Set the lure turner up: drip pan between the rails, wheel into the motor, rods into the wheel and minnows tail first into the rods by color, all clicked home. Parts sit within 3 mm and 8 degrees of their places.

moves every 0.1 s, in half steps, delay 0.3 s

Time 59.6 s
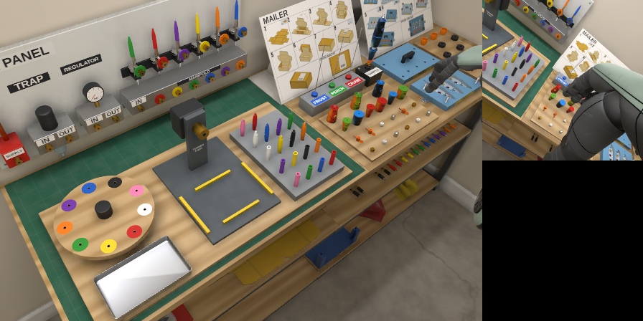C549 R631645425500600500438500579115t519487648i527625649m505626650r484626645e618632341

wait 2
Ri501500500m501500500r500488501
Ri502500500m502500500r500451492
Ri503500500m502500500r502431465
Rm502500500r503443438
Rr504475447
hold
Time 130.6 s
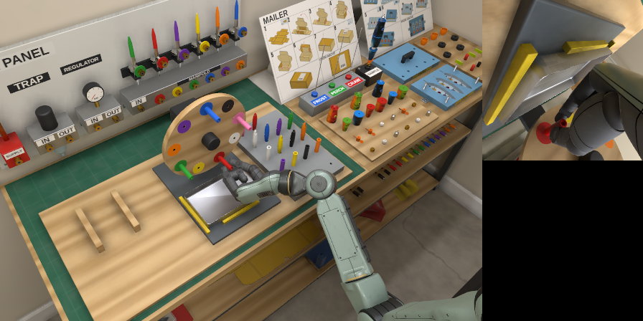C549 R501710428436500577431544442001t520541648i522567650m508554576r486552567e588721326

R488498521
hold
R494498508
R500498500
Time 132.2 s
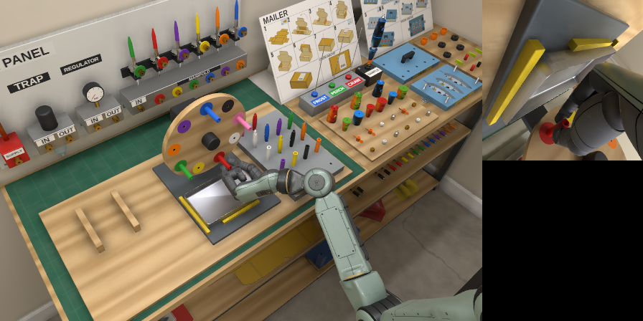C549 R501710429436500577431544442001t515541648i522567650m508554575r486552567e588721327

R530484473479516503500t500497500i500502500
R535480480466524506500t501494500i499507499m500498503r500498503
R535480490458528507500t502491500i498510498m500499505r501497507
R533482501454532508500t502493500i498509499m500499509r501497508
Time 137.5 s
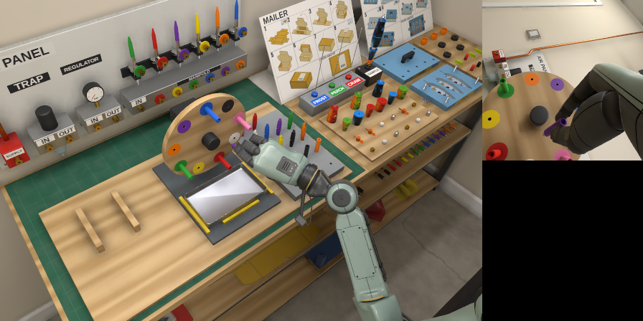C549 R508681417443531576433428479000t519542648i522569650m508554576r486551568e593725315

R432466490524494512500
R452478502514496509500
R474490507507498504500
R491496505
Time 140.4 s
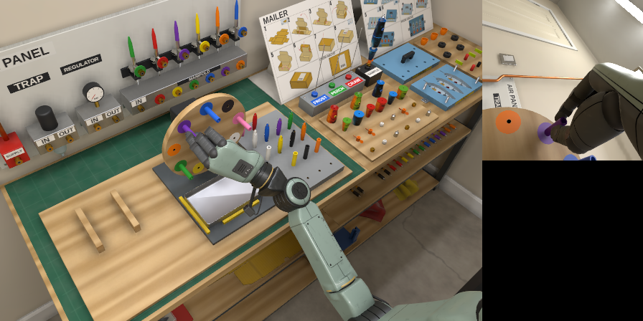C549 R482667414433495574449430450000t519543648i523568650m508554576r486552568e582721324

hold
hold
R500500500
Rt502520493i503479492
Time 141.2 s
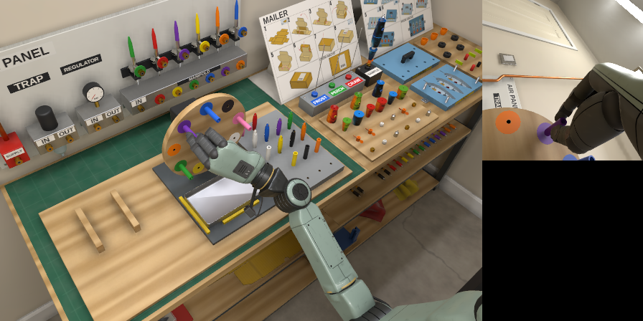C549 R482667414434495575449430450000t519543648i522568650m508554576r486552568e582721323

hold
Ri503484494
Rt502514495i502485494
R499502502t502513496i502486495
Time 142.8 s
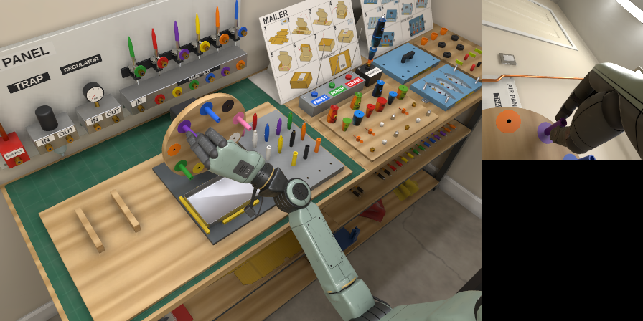C549 R482667414434495575449430450002t519541649i521570650m508554576r486552568e582721323

Rt500494500i499507500m500500502r500499503
Rt501492500i499509500m500500505r500499506
R500500500t501495500m500499505r500499506
Rm499499508r500499506
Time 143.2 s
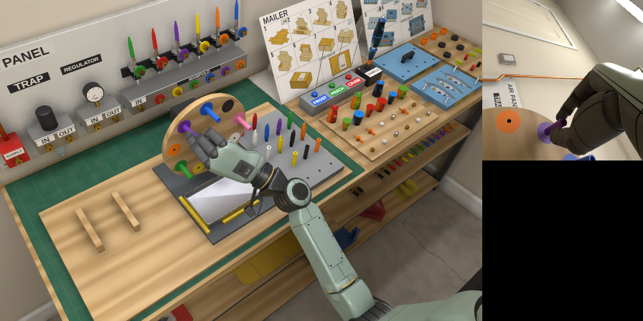C549 R482667414434495575449430450005t519539649i521572650m508554576r486552568e582721323

Rm499500505r500498505
Rm500501504r500498504
Ri500499500m500500503r500499503
Rm500500504
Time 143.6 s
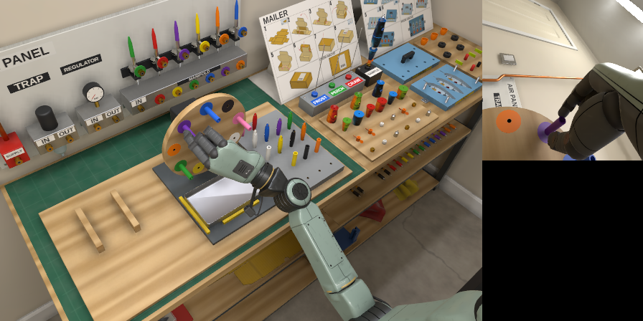C549 R482667414434495575449430450014t519533649i520580650m508552584r487550576e582721323

hold
hold
hold
R501500498
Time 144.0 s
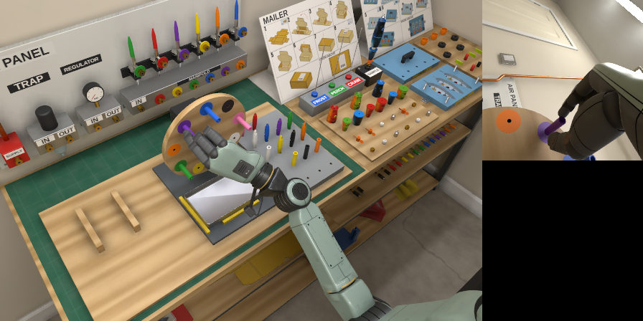C549 R482667414434495575449430450015t519532649i520580650m508553589r487548580e582721323

R509500489
R516500477
R522500471
R520498473
R513498485
R504500495
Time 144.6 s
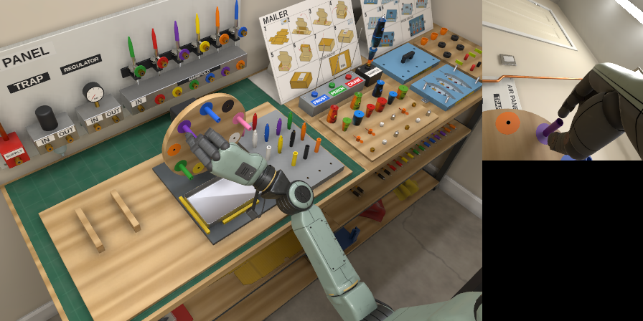C549 R484667412434495575449430450015t519532649i520580650m508553589r487548580e584722321

hold
hold
R498500499t500502500i500497500
R497502497t500505500i500494500
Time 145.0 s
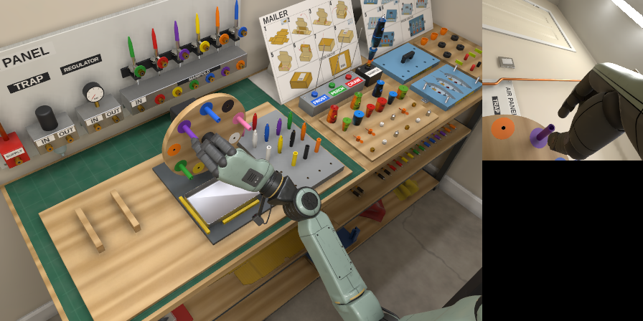C549 R487667408434495575449430450015t519532649i520580650m508553589r487548580e586723318

Rt500505500
R497500500t500505500i501494500
Rt500505500i501494500
Rt500504500i501494500
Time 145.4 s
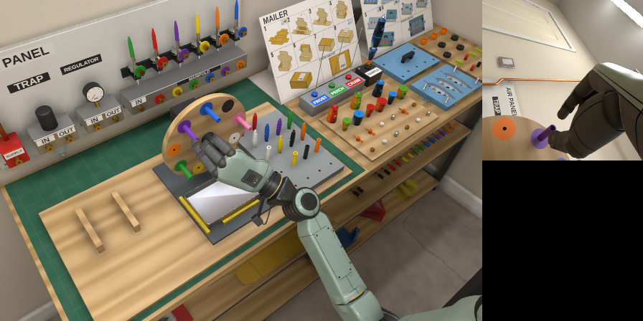C549 R487668408434495575449430450009t520536649i521576650m508553589r487548580e586723318

R500500500t500505500i501494500
R499500502t500505500i501494500
R497500503t500505500i501494500
Rt500505500
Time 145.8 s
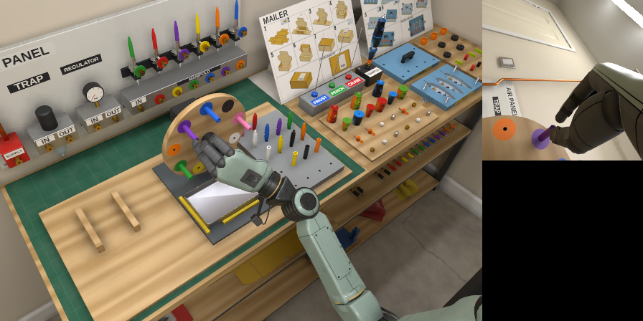C549 R486667408434495575449430450000t520541649i522569651m508553589r487548580e586723318

R499500502t500505500
R499500502t500504499i500497499
R499498502m500500498r500500498
R498498506i500498500m500500499
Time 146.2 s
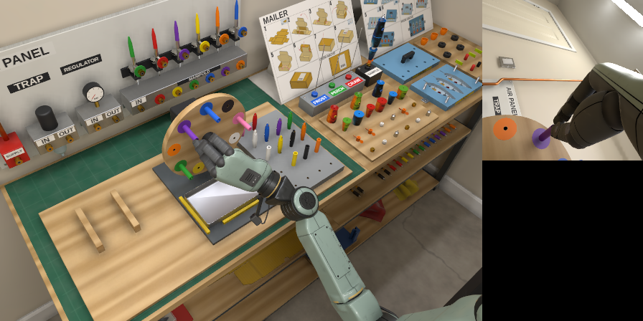C549 R486667409434495575449430450000t520546649i523562650m508553589r487548580e586723318

R482496524t500504499i500498500m500500499
R471494538t500506499i500496499m500500499r500500499
R486500523t501507498i501492497m500500497r500501498
R502510501t502509498i502491497m500500496r500500497
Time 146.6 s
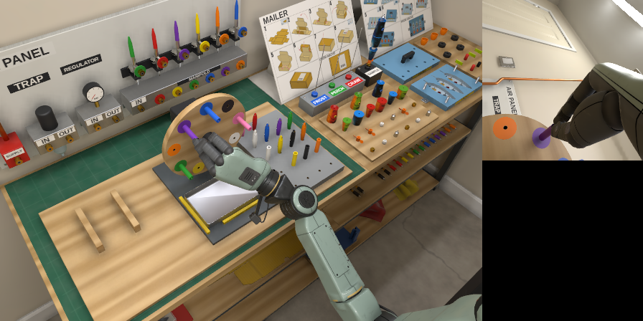C549 R485667410433495575449430450000t519547649i522563650m508553588r487548578e585723319

R504510495t502509497i502489496m500500496r500500497
R499506504t502510497i502489496m500500496r500500497
Ri502488496m500500496r500500497
Rt502510496i502487495m500500496r500501497
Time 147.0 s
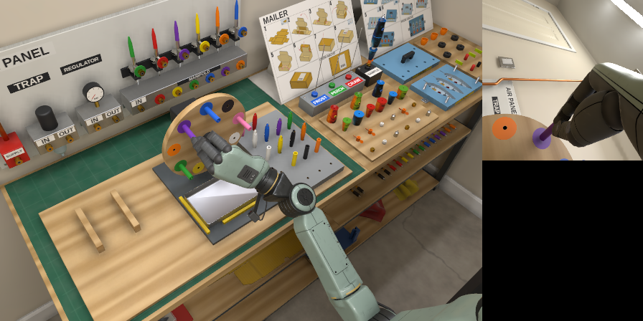C549 R485667410433495574449430450000t519549649i523561650m508553585r487549575e584722320

hold
Rt502510497i502487495m500500497r500501497
Rm500501497r500501497
R499500502
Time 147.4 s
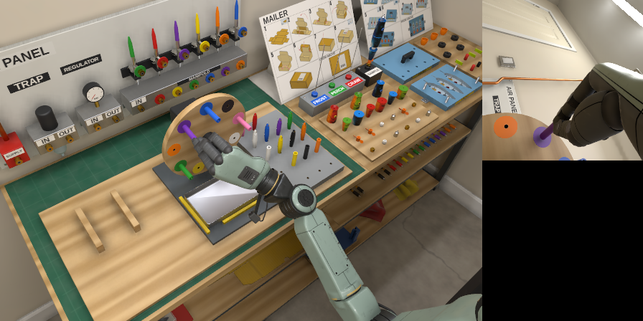C549 R485667410433495574449430450000t518551648i523561650m508553579r487549571e585723320

R503500497r500501498
R505500491i501486495r500501499
R509500486t504509497i501488496
R509500489t503507498i500493498
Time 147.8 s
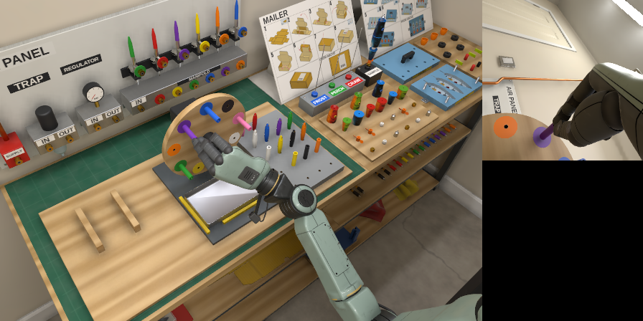C549 R485667410434495575449430450000t517550648i524561650m508554576r487551568e585723320

R504500495t503502500i500499500m500499504r500499503
Rt503503499i500499499m500499507r500498507
Rt504506498i501495498
Rt503504499i500498499m500500505r500499505
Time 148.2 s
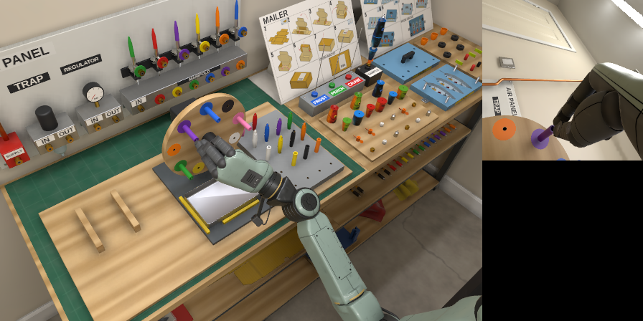C549 R487667408434495575449430450000t516549649i523561650m508554576r486551568e586724318

Rt503502499i500501500
Rt503497500i499508502m500500503r500499503
Rt502489500i497521503m500500504r500499503
Rt502487500i497523502m500500504r500500503
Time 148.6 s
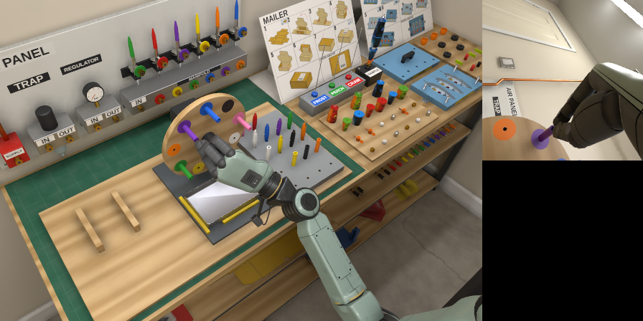C549 R487667408434495575449430450000t517547649i523560650m508553584r487549575e586724318

Rr500500502
Ri500504497
hold
hold
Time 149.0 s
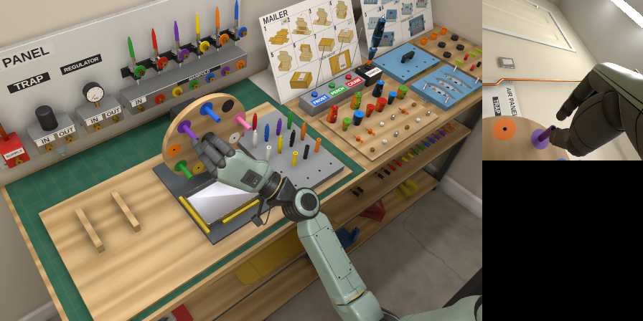C549 R487667408434495575449430450011t519535649i520578653m508553589r487548579e586724318

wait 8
Rt500504500i500497500
R500498500t500506500i500495500
hold
Rt500505500i500495500
Rt500504500i501495500
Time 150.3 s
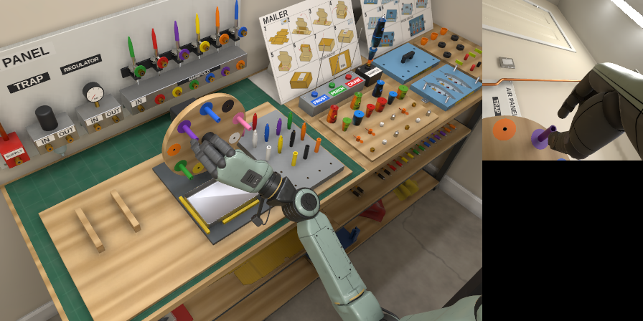C549 R487667408434495575449430450011t519534649i521578650m508553589r487548579e586724318

Rt500504500i501495500
Rt500505500i501495500
Rt500505500i500495500
Rt500505500i500495500
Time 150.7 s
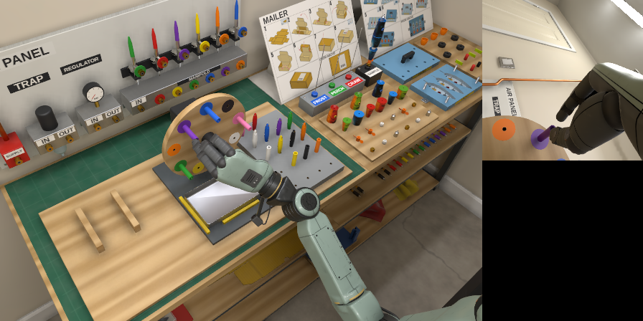C549 R487667408434495575449430450002t519541649i521571650m508553589r487548579e586723318

Rt500505500i501495500
Rt500503500
Rt500505498i501495498m500500499
Rt500509497i501490497m500500496r500500497
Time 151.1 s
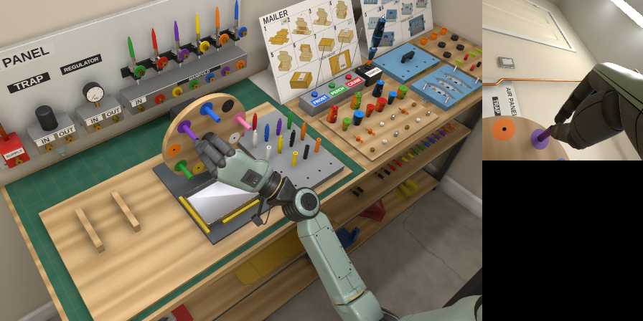C549 R487667408434495575449430450000t520547649i522565651m508553589r487548579e586723318

Rt501510497i501490497r500500496
R499500502t501504499i501495499m500500496
Rt501504499m500500496r500500497
R499500502i501497499r500501497
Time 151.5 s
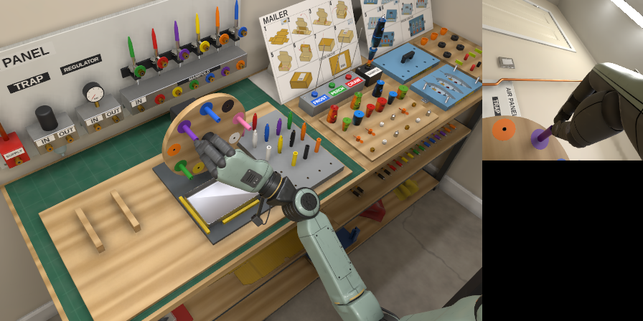C549 R487667408434495575449430450000t519549649i522563651m508553587r487548578e586723318

R499500502t500504499r500501498
R499498502t500503499i500498499m500500501r500501500
R497498503t500503499i500501500m500499503r500500503
Rt500503499m500499504r500499504
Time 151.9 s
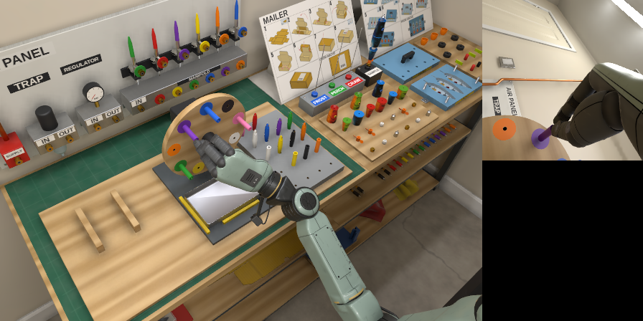C549 R486667408434495575449430450000t519547649i523562650m508553582r487549573e586723318

Ri500502501m500500504r500499504
R491498514m500500503
R472494539t500504499i500501500m500500502r500500502
R471494538t500506498i500497499r500501500
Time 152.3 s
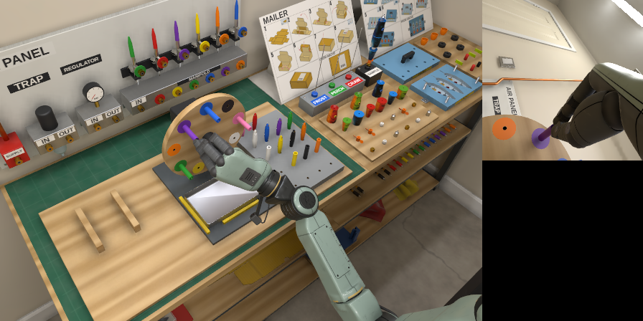C549 R486667409434495575449430450000t519546649i523561650m508552586r487549577e585723319

R491506511t502511497i501493497m500500498r500501498
R506512490m500500496r500500496
R504508493r500500497
R496502502m500500497r500500497
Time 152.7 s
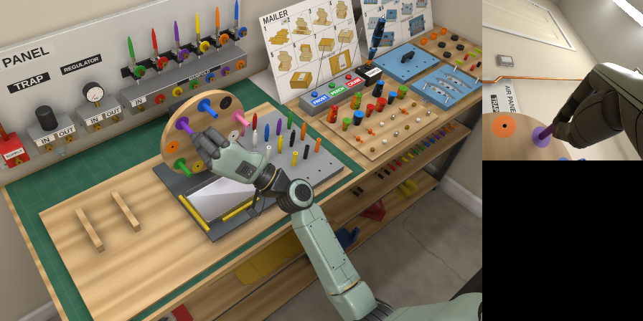C549 R483665412433494574450430450000t517547649i523559650m508552588r487549578e583722323

Rt503511497i500495498m500500497r500501497
Rt504512497i501493498m500500497r500501497
Rt504514496i501492497m500500497r500501497
Rt505515496i501491497m500500497r500501497
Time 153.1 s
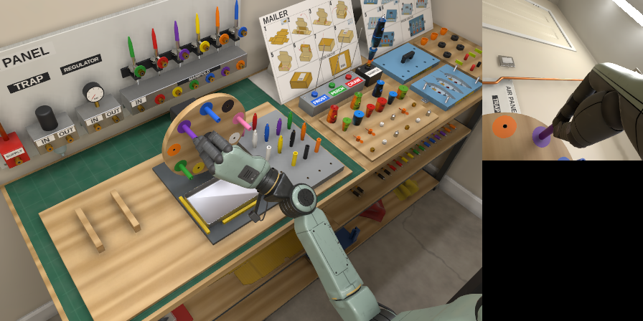C549 R485667410434495575449430450000t516548649i524558649m508552584r487549574e585723320

Rt505512497i501492497r500500499
R497498500t505501499i500502500m500500503r500499503
R503498497t505489500i498516501m500500507r500499507
R508500491t504485500i497522501m500500509r500499507
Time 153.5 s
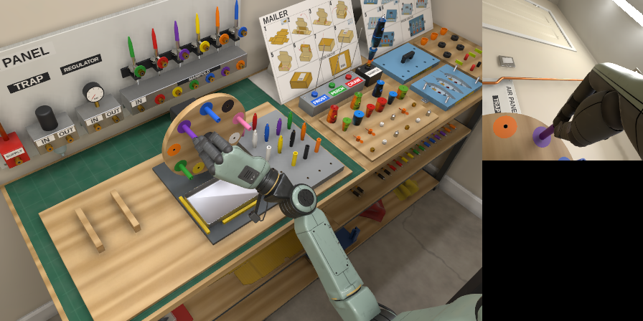C549 R485667410434495575449430450000t515548649i523559650m508552580r487551570e585723320

R523504488496500499500r500499506
R545512490488502495500
R561522502482504490500t500497500m500500501
R569530521475506487500
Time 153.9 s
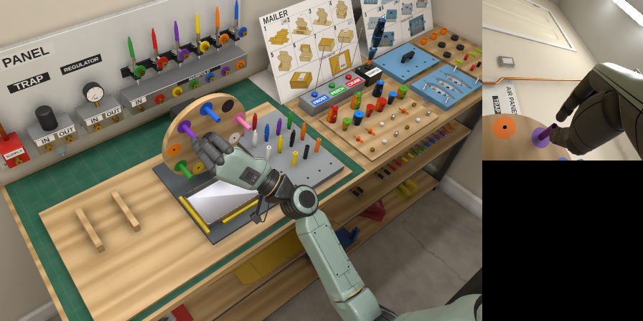C549 R486667409434495575449430450008t519536649i521575650m508552588r487549577e585723319

R570534535469508484500
R571538546466508482500
R574540554463508479500
R578542560457510477500
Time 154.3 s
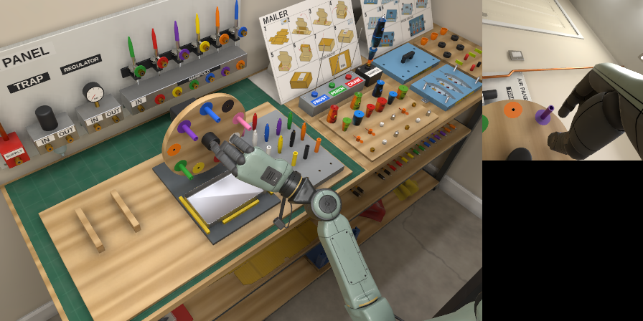C549 R500673411436513576442427464015t519532649i520581650m508552589r487548580e591725314

R581542562449512473500
R579540561445512472500
R575534557443512471500
R569528552445512469500
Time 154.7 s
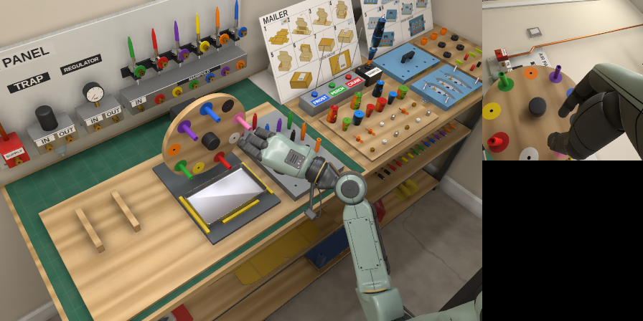C549 R517684423446545571428431490015t519532649i520581650m508552589r487548580e593724319

R561524548445514469500
R557522545445514469500
R553524542445512469500
R547530537449510473500
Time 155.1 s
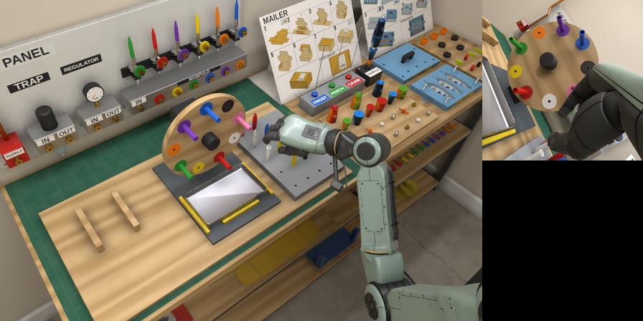C549 R534693435466581548416451522016t519532649i520581650m508552589r487548580e593717338

R537536531458510478500
R525534521470506483500
R514524509485502490500
R506514502495502496500
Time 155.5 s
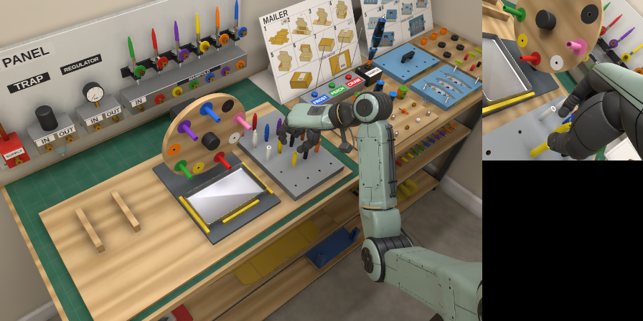C549 R546700442487598514412482543016t519532649i520581650m508552589r487548580e592704358

R500506500
hold
hold
R500500500
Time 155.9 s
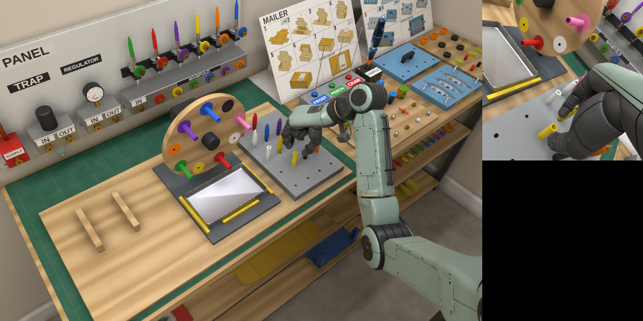C549 R549705444494600503412493547016t519532649i520581650m508552589r487548580e592700363

R500508500t500505500i500495500
R501524498t500507500i500494500
R501532498t500507500i501494500
R500528500t500506500i501493500
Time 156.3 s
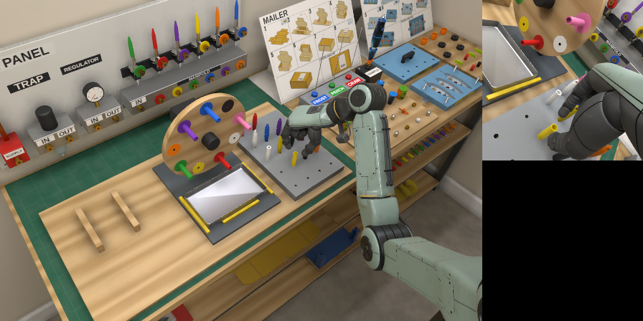C549 R549705444494600503412493547015t519532649i520581650m508552589r487548580e592700363

R500518500t500505500i501494500
R500508500t500505500i501494500
Ri500497500
Rt500504498i500495498
